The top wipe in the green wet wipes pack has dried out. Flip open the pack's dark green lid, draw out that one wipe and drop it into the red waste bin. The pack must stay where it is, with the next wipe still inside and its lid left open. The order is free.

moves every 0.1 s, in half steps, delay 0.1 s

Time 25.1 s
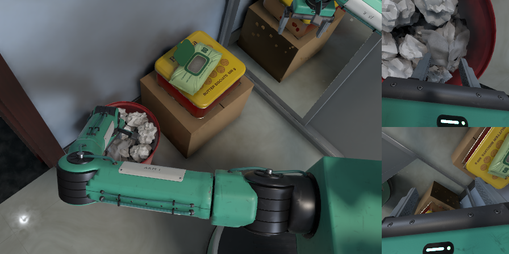C564 R607705433500600499400501505110e685672387 L460807377500600500448500415054e462689309

hold
L500490500
L500470500
L500444500
L503422499
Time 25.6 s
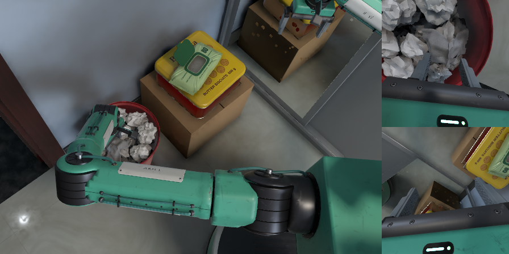C564 R607705433501600499400501505110e685672387 L460801378500600500448500415054e461685307

L501410498
L500404500
L499410497
L500418500
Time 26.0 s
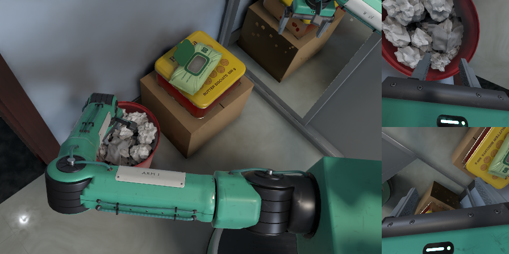C564 R607705433501600499400501505110e685672387 L460782378500600500448500415054e460675300

L501438498
L501466498
hold
hold
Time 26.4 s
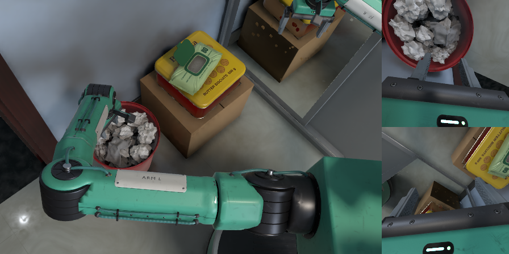C564 R607705433501600499400501505110e685672387 L460774377500600500448500415054e460671298

hold
hold
hold
hold
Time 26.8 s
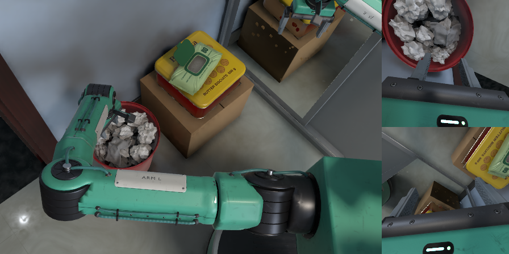C564 R607705433500600499400501505110e685672387 L460774378500600500448500415054e460671298

hold
hold
hold
hold
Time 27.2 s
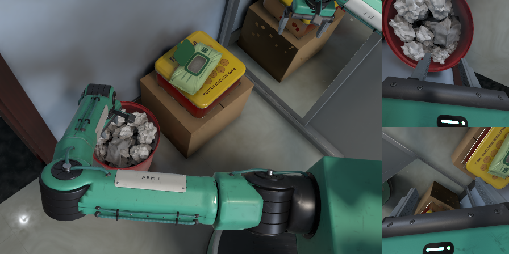C564 R607705433500600499400501505110e685672387 L460774378500600500448500415054e460671298

done
